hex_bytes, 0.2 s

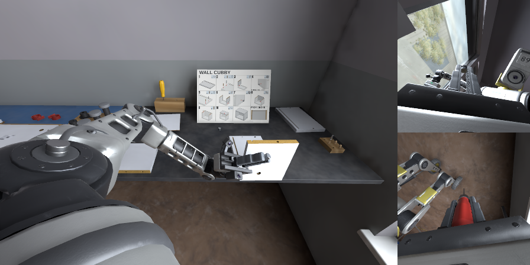R 435 432 -108, -28 96 -3, 96 28 -4, 27. L 156 280 283, 57 -69 -44, -82 -50 -28, 12. Base. Head 49 36. Camera 1300, 0 58 81, 100 0 0

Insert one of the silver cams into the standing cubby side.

800800800800800800D9083870884E825BAF904FFF800800800800800
